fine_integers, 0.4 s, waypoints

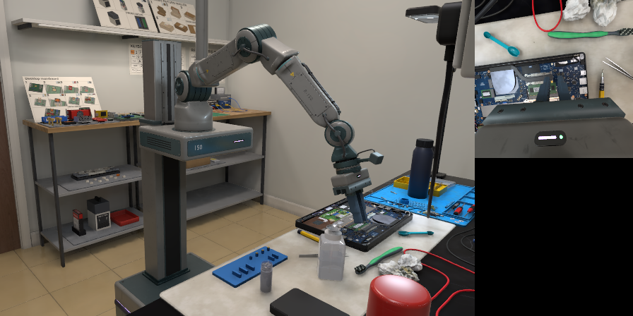R 753 1 54, 35 0 -94, -3 -100 -1, 15. Base. Camera 1150 -848 409, -69 69 -23, 70 71 2
75338,92,5395,-30825,463,-5627,1474,0,0,0

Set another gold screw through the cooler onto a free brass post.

72537,-7246,7291,-30764,7847,-6453,1278,-3,-1,1
